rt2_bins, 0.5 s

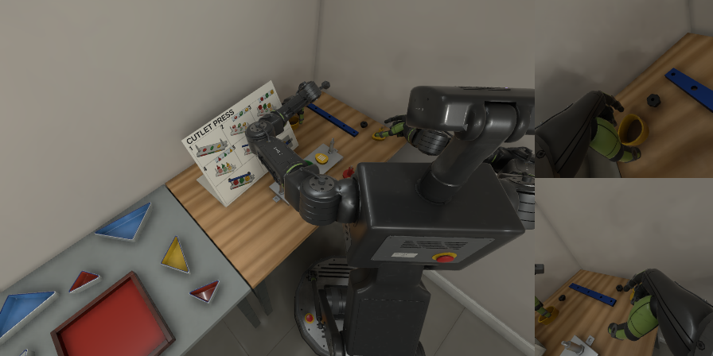R 448 -47 171, 44 64 -63, 83 -56 0, 44, tips 15 6 124, 15 87 125, 6 43 74, -10 40 66, -22 39 60. L 641 274 58, 0 0 -100, -77 -64 0, 49, tips 15 -3 125, 16 -91 125, 6 -43 74, -10 -40 66, -21 -39 59. Base. Camera -287 291 886, 58 8 -81, 6 -100 -6

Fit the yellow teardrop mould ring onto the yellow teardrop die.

0 128 128 128 128 128 128 138 128 128 128 128 128 128 128 128 128 128 128 128 128 128 128 130 132 111 128 128 130 124 128 128 128 128 128 128 128 128 128 128 128 128 128 128 128 128 128 128
